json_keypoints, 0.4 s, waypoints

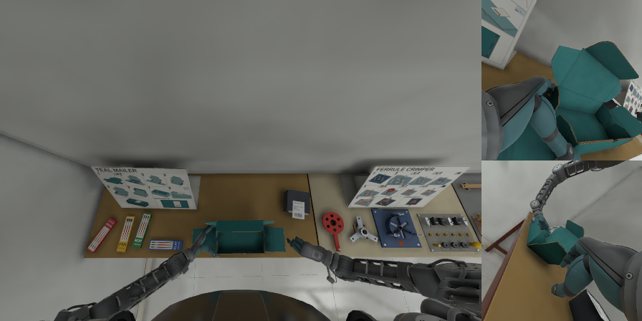R 134 -255 822, 44 44 -78, 16 82 55, 26, tips 15 19 125, 15 75 126, 6 43 74, -10 40 66. L 141 108 802, 2 -93 -37, -100 -2 0, 96, tips 15 24 116, 21 -119 116, 4 -115 121, -12 -114 118. Base. Head 0 69. Camera 216 0 1696, 36 0 -93, 0 -100 0
{"right": {"points": [80.4, -307.9, 915.4, 130.2, -274.2, 809.0, 137.3, -236.6, 834.1], "thumb": [14.7, 18.6, 124.9], "index": [14.7, 75.4, 125.6], "middle": [6.5, 43.4, 74.3], "ring": [-9.9, 40.2, 65.8]}, "left": {"points": [139.1, 219.9, 846.0, 83.2, 107.3, 801.7, 199.2, 109.6, 801.4], "thumb": [14.7, 24.0, 116.0], "index": [20.8, -119.2, 115.7], "middle": [4.1, -114.7, 120.8], "ring": [-12.4, -113.6, 118.1]}, "base": [0.0, 0.0, 0.000], "head": [-0.001, 1.199]}

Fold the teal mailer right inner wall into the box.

{"right": {"points": [78.5, -254.5, 941.2, 129.5, -218.7, 836.1, 136.2, -181.5, 862.1], "thumb": [15.4, 18.8, 124.9], "index": [14.6, 75.3, 125.6], "middle": [6.4, 43.3, 73.8], "ring": [-9.9, 40.2, 65.2]}, "left": {"points": [138.8, 219.6, 845.7, 82.9, 107.0, 801.5, 198.8, 109.2, 801.2], "thumb": [14.3, 24.4, 116.2], "index": [21.3, -116.9, 116.7], "middle": [4.1, -113.8, 120.5], "ring": [-12.3, -113.6, 118.2]}}
